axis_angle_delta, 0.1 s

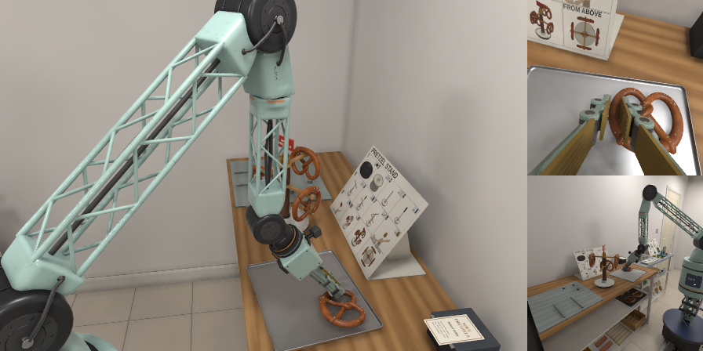R 359 -644 36, 8 -60 -80, -99 -14 0, 19. Base. Camera -471 -340 862, 88 -11 -47, -13 -99 -2

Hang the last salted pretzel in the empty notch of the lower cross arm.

position: 0.0 0.0 0.9; rotation: 0.15 0.31 0.94 0.1; gripper: 0.0
base: 0.0 0.0 0.0
